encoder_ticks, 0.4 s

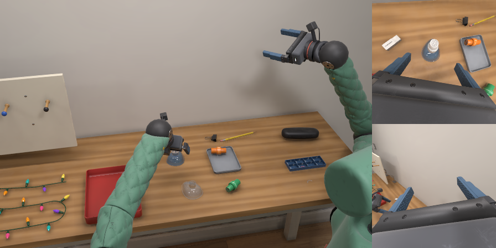R joints -4 72 66 137 -122 83 14, 461 -612 479, 96 -28 -7, -23 -90 36, 110. L joints 86 5 -80 87 -95 61 3, 747 -362 98, 10 -60 -79, -98 -19 2, 110. Torso joints 472. Camera 170 696 1029, 36 -74 -56, -90 -43 -1
2004,2866,2801,3608,664,2990,2207,110,3031,2103,1133,3039,967,2743,2082,110,472

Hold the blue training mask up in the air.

2002,2860,2800,3612,661,2988,2206,110,3029,2098,1130,3036,939,2761,2105,110,476
